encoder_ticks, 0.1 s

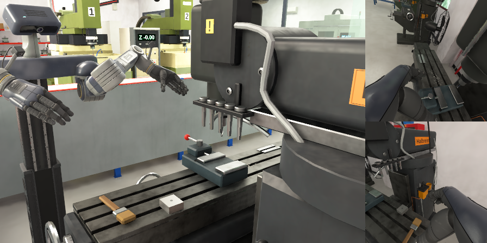R joints 30 75 -38 101 72 -85 51, 498 -31 1419, -4 63 -78, 96 25 15, 96, tips 15 -12 123, 21 106 124, 4 106 125, -13 107 122, -28 104 102. L joints -3 110 58 126 -72 -97 -13, 320 486 1412, 75 -7 -66, 1 -99 11, 96, tips 15 12 123, 21 -106 124, 4 -106 125, -13 -107 122, -28 -104 102. Torso joints 788. Camera 1372 -223 1633, -78 56 -27, 58 81 0
2386,2898,1616,3201,2864,1079,2631,96,15,-12,123,21,106,124,4,106,125,-13,107,122,-28,104,102,2013,3302,2706,3480,1234,947,1905,96,15,12,123,21,-106,124,4,-106,125,-13,-107,122,-28,-104,102,788

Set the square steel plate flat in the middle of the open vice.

2387,2899,1617,3201,2865,1078,2630,96,15,-12,123,21,106,124,4,106,125,-13,107,122,-28,104,102,2010,3299,2705,3483,1236,946,1898,96,15,12,123,21,-106,124,4,-106,125,-13,-107,122,-28,-104,102,788
